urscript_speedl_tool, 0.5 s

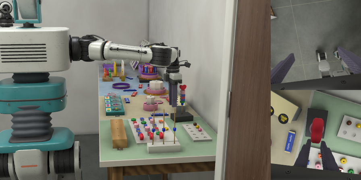R 192 462 1554, 3 100 1, 25 0 -97, 28. L -655 244 1642, 0 100 0, 99 0 13, 128. Base. Camera 556, 0 24 97, 100 0 0

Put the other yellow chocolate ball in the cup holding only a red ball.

speedl(in_tool([0.099, 0.210, 0.012, 0.00, -0.04, 0.18]), a=5) # right
rq_move(200) # right
speedl(in_tool([0.000, 0.000, 0.000, 0.00, 0.00, 0.00]), a=5) # left
rq_move(0) # left
set_base([0.000, 0.000, 0.000])
